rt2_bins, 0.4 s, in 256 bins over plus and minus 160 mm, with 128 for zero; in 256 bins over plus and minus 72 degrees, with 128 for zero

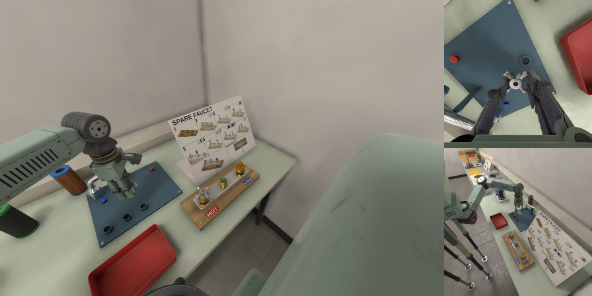R 669 -27 102, 0 0 -100, -87 49 0, 36. Base. Camera 219 -58 534, 57 -53 -63, -68 -74 0

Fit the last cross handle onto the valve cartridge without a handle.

0 98 64 145 128 128 122 197 128 128 128
